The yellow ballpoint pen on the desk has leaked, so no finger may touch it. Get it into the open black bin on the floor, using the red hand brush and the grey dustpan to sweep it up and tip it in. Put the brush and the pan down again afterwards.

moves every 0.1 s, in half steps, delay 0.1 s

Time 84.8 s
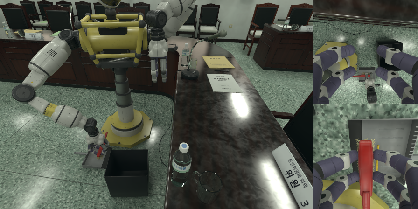C536 R372807490501600506400501504030t529473734i529528733m471528734r471473734e280649480 L506621490507600500493500400050t530538735i529462734m471462735r471538735e576486565

hold
hold
R500486497
R501470496500502500500
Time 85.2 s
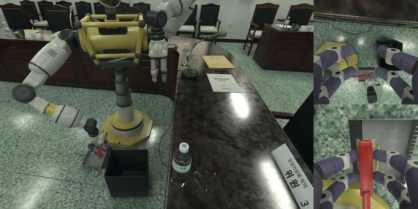C536 R372807490501600507400501504030t529473734i529528733m471528734r471473734e280649480 L506621490507600500493500400050t530538735i529462734m471462735r471538735e576486565

R503448491500504500500e486468489
R503428491503506500500e481456485
R504408484503508500500e476446485
R503398483503508500500e473442485
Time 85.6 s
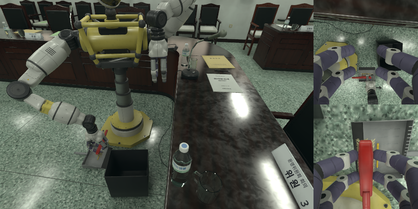C536 R373795488502600506400501508030t529473734i529528733m471528734r471473734e276643478 L506621490507600500493500400050t530538735i529462734m471462735r471538735e576486565

R505392483501506501500e476440485
R504390482503508503500e477440486
R505390483504508501500e481440487
R507394482504508501500e484442487
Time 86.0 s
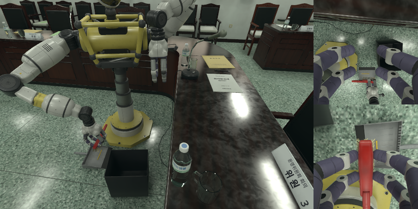C536 R374774485502600506401502513030t529473734i529528733m471528734r471473734e270631476 L506621490507600500493500400050t530538735i529462734m471462735r471538735e576486565

R515394481503512503500e491446486
R522398483503516503500e501452484
R535398484501522501500e511456480
R545402483501526501500e520462477
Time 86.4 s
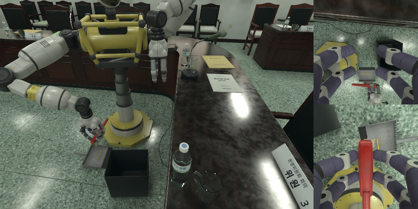C536 R377749480503600506403502525030t529473734i529528733m471528734r471473734e266619474 L506621490507600500493501400050t530538735i529462734m471462735r471538735e576485565

R552402484501530501500e529466476
R552406484503530503500e534466474 L500500500
R555404484501532501500e538464473
R556404482501532501500e538462473
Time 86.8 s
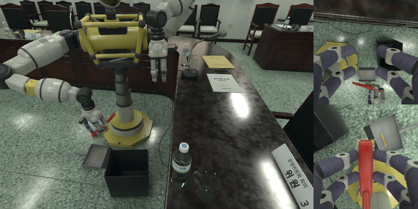C536 R386731477504600505410501543030t529473734i529528733m471528734r471473734e271611470 L506621490507600500493500400050t530538735i529462734m471462735r471538735e576485565

R556404482501530501500e539462474
R555404484500530500500e541458475
R552406484500530500500
R552406484500530500500
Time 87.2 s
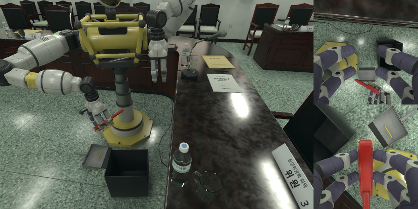C536 R399707473504600503425501566030t529473734i529528733m471528734r471473734e279603464 L506621490507600500493501400050t530538735i529462734m471462735r471538735e575485565

R555410489501530501500
R559410496500530500500
R561412506500530500500e556456480
R561418518501530499500e558454481
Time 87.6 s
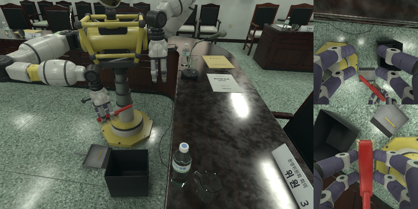C536 R412688472504600502443501582030t529473734i529528733m471528734r471473734e290594459 L506621490507600500493501400050t530538735i529462734m471462735r471538735e575485565

R565418528501530499500
R567422535500528500500
R567420535500528500500
R567424537501528499500
